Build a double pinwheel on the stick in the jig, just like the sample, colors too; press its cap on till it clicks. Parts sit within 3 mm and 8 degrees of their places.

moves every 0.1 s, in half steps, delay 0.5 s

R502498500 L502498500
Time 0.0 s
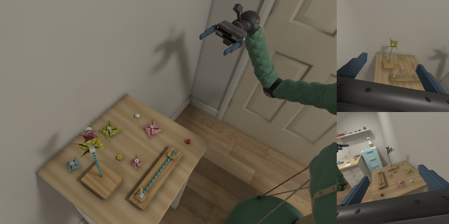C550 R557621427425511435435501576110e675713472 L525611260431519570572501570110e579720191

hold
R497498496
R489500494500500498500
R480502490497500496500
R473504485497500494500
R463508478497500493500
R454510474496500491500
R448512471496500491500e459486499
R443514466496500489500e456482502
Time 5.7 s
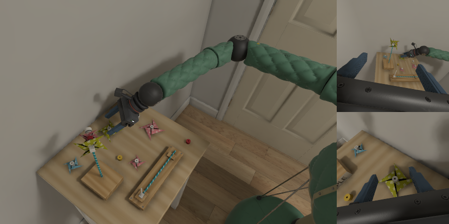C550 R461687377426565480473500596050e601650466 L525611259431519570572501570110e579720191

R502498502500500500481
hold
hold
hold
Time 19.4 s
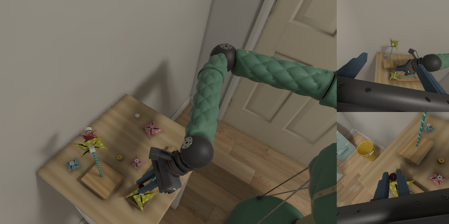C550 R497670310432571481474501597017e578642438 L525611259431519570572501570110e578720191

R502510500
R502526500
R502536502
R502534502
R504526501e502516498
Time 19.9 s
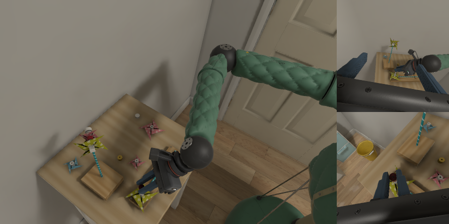C550 R497671310432571481474501597017e578643438 L525611259431519570572501570110e578720191

R504512499500498500519
R502500502
R502498502
hold
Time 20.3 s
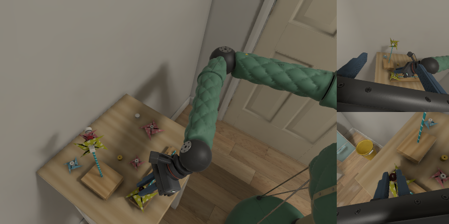C550 R497677310432571481474500597017e579647438 L525611259431519570572501570110e578720191

hold
hold
R500482500500500502504
R498466500500500502515
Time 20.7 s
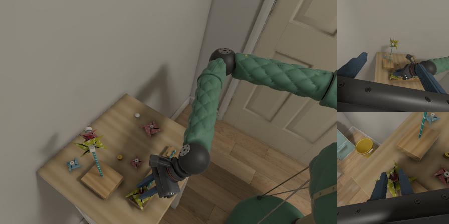C550 R497680310432571481473501596036e579648438 L525611259431519570572501570110e579720191

R491448508
R484442521500500500511
R475458541
R473482560e518490533
R479510581e531506547
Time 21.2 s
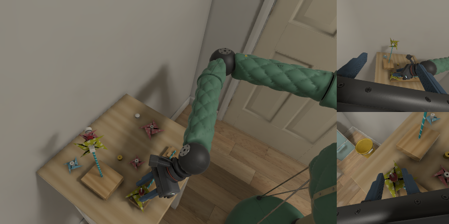C550 R497677310432570481473500596051e579646438 L525611259431519570572501570110e579720191

R487530594e544520561
R502542599e553528567
R515542589e552526561
R518536564
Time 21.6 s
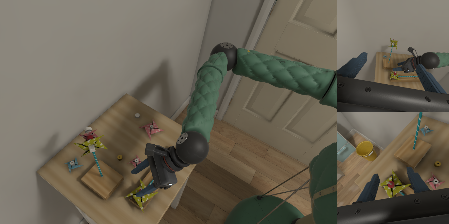C550 R492669318432571481473500596062e581641443 L525611259431519570572501570110e578720191

R513534538
R508524519
R501512508
hold
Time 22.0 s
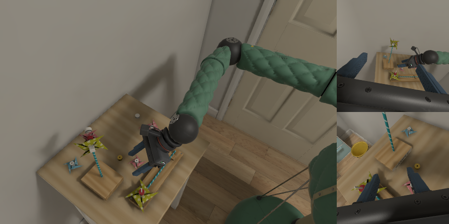C550 R491676336432570481473500596062e592645457 L525611260431519570572501570110e578720191

hold
hold
hold
hold
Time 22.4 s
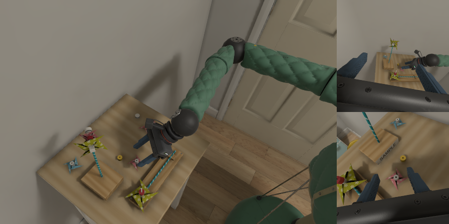C550 R493682343432570481473500596062e596648461 L525611259431519570572501570110e579720191

R502496500
hold
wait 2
R498504500500500500489
R494514499500500500469
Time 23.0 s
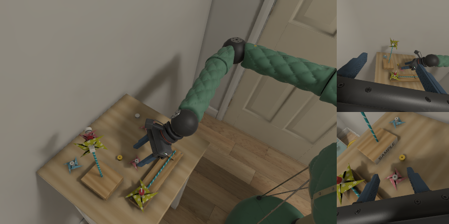C550 R493683343432570481473500596062e596648461 L525611259431519570572501570110e579720191

R493526497
R494530499500500500470
R496528501
R500516502
R502510502
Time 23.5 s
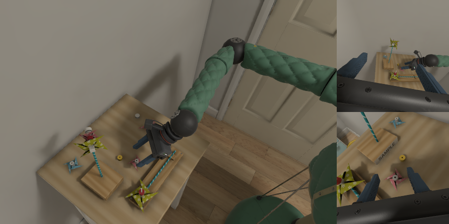C550 R491685343432571481473500596047e596649460 L525611259431519570572501570110e579720191

hold
hold
R502498500500500500480
hold
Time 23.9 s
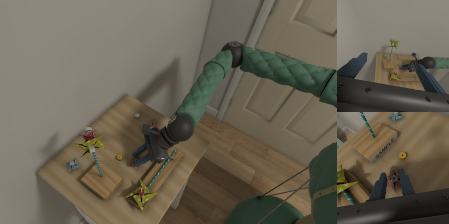C550 R490691342432571481473500596028e596653459 L525611259431519570572501570110e579720191

hold
hold
hold
hold
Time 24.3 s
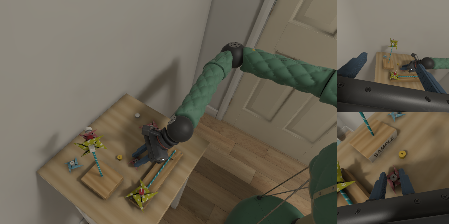C550 R490691342432571481473500596015e596654459 L525611259431519570572501570110e579720191

R503486495e493494493
R504470489e488484492
R510448478e481476485
R516430466e476470480
R520416454e471462475
R524418445500498500500e465460464
R524424432e462464458
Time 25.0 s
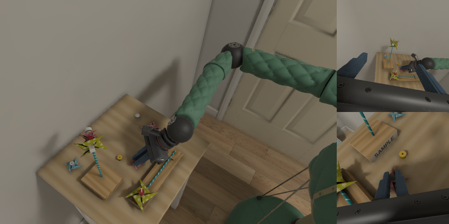C550 R490690342432571481473500596013e595652459 L525611259431519570572501570110e579720191

R521436425500498500500e458474447
R516454420e456482441
R511478427500498500500e461490442
R506498446
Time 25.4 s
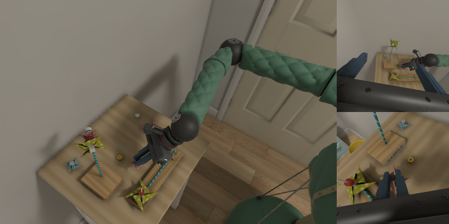C550 R494673332432571481473500596013e589643454 L525611259431519570572501570110e579720191

R505512462
R505514481
R503506493
R502500500
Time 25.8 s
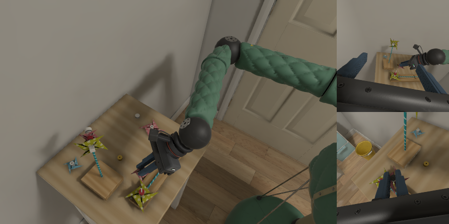C550 R497664316432571480471500596013e580638443 L525611259431519570572501570110e579720191

hold
hold
hold
hold
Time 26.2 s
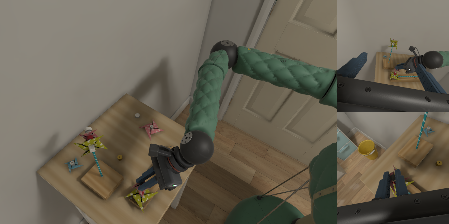C550 R497667310432571480471500596013e578639439 L525611260431519570572501570110e578720191

R502500502
R502502502
R502504502
R502504500
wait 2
